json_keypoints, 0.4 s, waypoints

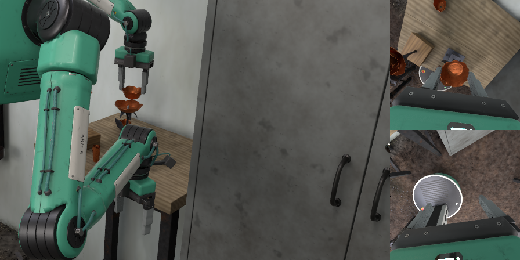R 249 -246 53, 0 0 -100, 0 -100 0, 110. L 511 163 229, 1 0 -100, 57 -82 1, 62. Camera -494 -1278 819, 62 69 -38, 77 -63 10
{"right": {"points": [249.0, -246.0, 173.5, 248.5, -181.3, 53.3, 248.6, -311.3, 53.6]}, "left": {"points": [509.8, 163.5, 349.1, 533.9, 129.2, 229.4, 487.1, 196.7, 228.9]}}

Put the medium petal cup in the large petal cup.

{"right": {"points": [248.8, -246.3, 173.5, 248.3, -181.4, 53.4, 248.4, -311.4, 53.6]}, "left": {"points": [502.8, 159.4, 348.3, 524.1, 129.0, 228.6, 483.0, 188.5, 228.1]}}
